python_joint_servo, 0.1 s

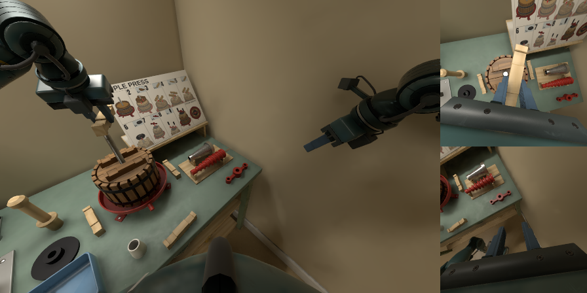R joints 101 76 -82 126 -88 76 22, 427 -259 313, 43 24 -87, 49 -87 0, 35. L joints 93 60 -63 112 -105 109 64, 472 319 368, 41 19 -89, 35 -94 -4, 23. Torso joints 366. Base. Head 0 40. Camera 115 0 564, 77 0 -64, 0 -100 0
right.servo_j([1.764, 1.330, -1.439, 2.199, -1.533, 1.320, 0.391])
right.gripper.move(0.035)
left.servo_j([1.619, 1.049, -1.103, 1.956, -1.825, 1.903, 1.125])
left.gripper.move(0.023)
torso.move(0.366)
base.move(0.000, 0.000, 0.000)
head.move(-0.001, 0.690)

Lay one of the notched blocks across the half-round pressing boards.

right.servo_j([1.765, 1.330, -1.438, 2.199, -1.532, 1.321, 0.391])
left.servo_j([1.709, 0.993, -1.298, 2.057, -1.786, 1.878, 1.461])
left.gripper.move(0.000)
head.move(-0.004, 0.690)
